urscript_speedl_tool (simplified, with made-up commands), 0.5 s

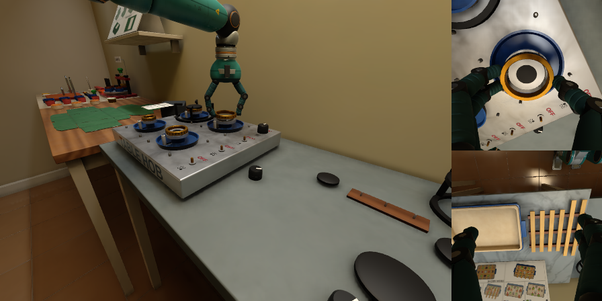R 399 -33 -308, 0 100 1, -71 0 71, 126, tips 0 -75 146, 12 74 147, -12 74 147. L -1 136 564, -1 100 0, 99 1 11, 65, tips 0 43 145, 12 -39 147, -12 -39 146. Base. Head 45 26. Camera 241, 0 44 90, 100 0 0

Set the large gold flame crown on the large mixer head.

right: speedl(in_tool([0.000, 0.000, 0.000, 0.00, 0.00, 0.00]), a=5)
right: rq_move(0)
right: set_thumb([0.000, 0.000, 0.000])
right: set_index([0.000, 0.000, 0.000])
right: set_middle([0.000, 0.000, 0.000])
left: speedl(in_tool([-0.001, -0.002, 0.013, -0.05, -0.03, 0.00]), a=5)
left: rq_move(155)
left: set_thumb([0.000, 0.000, 0.000])
left: set_index([0.000, 0.000, 0.000])
left: set_middle([0.000, 0.000, 0.000])
set_base([0.000, 0.000, 0.000])
set_head([0.00, 0.00])
